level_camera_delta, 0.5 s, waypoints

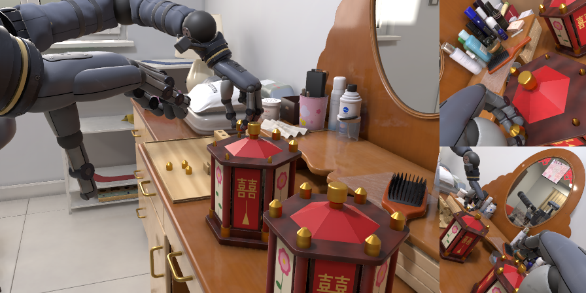R -94 140 413, 31 86 40, 53 -50 68, 96, tips 15 -12 123, 21 106 124, 4 106 125, -13 107 122, -28 104 102. L 46 251 890, 1 100 -1, -89 2 45, 9, tips 15 -35 124, 24 -60 125, 6 -59 125, -10 -43 56, -22 -42 51. Base. Camera 462, 0 32 95, 100 -1 0

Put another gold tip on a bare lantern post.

R500500500t500500500 L498505502501500498491t501486495i498507498m500506497r500500500l501501501
